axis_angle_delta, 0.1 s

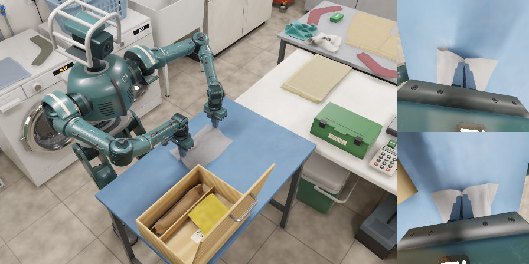R 358 125 859, 0 0 -100, -100 2 0, 3. L 353 367 860, 1 -1 -100, 100 0 1, 3. Base. Camera 1146 -585 2084, -48 50 -72, 75 66 -4

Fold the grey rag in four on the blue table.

right position: -0.2 -0.5 2.6; rotation: -0.10 0.99 0.03 0.7; gripper: 0.5
left position: -0.1 -0.5 2.6; rotation: -0.24 0.97 -0.05 0.8; gripper: 0.6
base: 0.0 0.0 0.0
